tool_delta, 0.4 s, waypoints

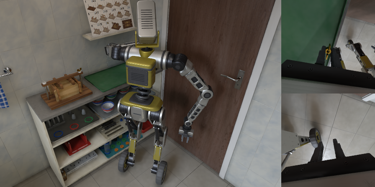R 362 1278 1240, 0 100 0, 93 0 -36, 30. L 27 837 1733, 0 100 0, 65 0 -76, 16. Base. Camera 1743, 0 55 84, 100 0 0

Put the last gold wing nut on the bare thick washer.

R501500500 L499499500500500499484 B500500612
